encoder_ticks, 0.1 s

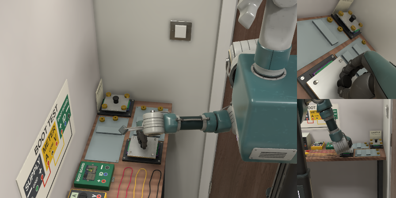R joints -11 20 -8 113 -22 -96 84, 372 -307 40, 1 -3 -100, 27 -96 3, 15, tips 15 29 124, 24 58 126, 6 59 125, -10 43 58, -22 41 53. Torso joints 856. Base. Camera 290 770 1108, 4 -78 -62, -100 -5 0
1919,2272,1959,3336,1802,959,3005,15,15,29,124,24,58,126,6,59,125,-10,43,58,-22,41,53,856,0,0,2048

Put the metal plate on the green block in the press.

1917,2272,1960,3335,1802,961,3006,4,16,36,123,23,54,124,6,57,124,-10,43,58,-22,41,53,856,0,0,2048
